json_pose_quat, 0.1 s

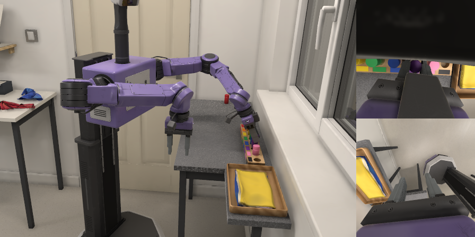R 445 -239 972, 0 0 -100, -94 -33 0, 50. L 628 211 883, 43 11 -90, 24 -97 0, 29. Base. Camera 909 -1235 1515, -40 85 -36, 90 43 2
{"right": {"position": [0.445, -0.239, 0.972], "rotation": [0.001, -0.817, 0.577, 0.002], "gripper": 0.050}, "left": {"position": [0.628, 0.211, 0.883], "rotation": [0.028, -0.967, -0.118, -0.226], "gripper": 0.029}, "base": [0.000, 0.000, 0.000]}

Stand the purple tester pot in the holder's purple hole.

{"left": {"position": [0.630, 0.213, 0.881], "gripper": 0.025}}
